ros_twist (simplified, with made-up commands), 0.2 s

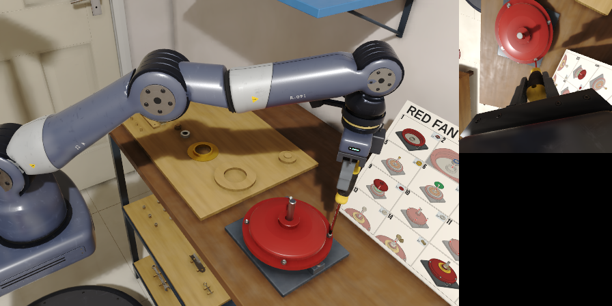R 569 -404 216, 0 1 -100, 82 57 1, 31. Base. Camera 52 -738 715, 46 63 -62, 82 -57 3

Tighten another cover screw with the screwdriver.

twist: {linear: {x: 0.004, y: 0.004, z: -0.009}, angular: {x: 0.00, y: 0.00, z: -1.51}}
gripper: {position: 0.022}
cmd_vel: {linear: {x: 0.000, y: 0.000}, angular: {z: 0.00}}
